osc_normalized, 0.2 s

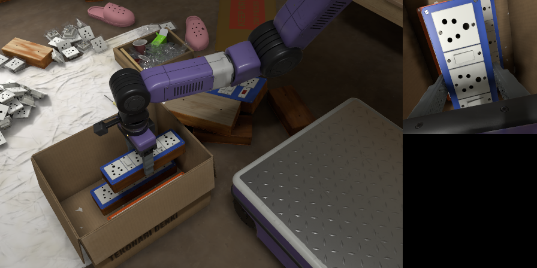R 554 418 199, 5 0 -100, 100 0 5, 69. Camera -4 648 1006, 51 -39 -77, -60 -80 1

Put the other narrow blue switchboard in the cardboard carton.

[-0.003, 0.000, -0.300, 0.000, 0.000, 0.000, -0.10]
